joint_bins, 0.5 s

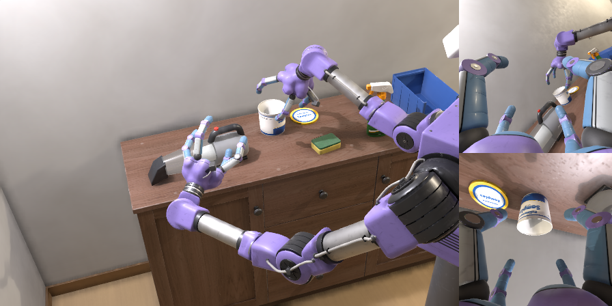R joints 42 4 71 27 -90 -13, 855 -315 974, 60 -7 -79, 64 63 43, 154, tips 0 -87 179, 87 0 178, 0 87 179, -87 0 179. L joints 37 8 49 147 -95 28, 757 109 1075, 29 -89 36, -96 -26 13, 149, tips 0 85 179, 84 0 179, 0 -84 179, -84 0 179. Camera -232 1004 2031, 58 -55 -61, -73 -68 -8

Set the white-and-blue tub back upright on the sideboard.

127 128 141 135 113 134 202 128 128 128 128 128 128 128 128 128 128 128 128 128 128 128 128 128 128 196 128 128 128 128 128 128 128 128 128 128 128 128
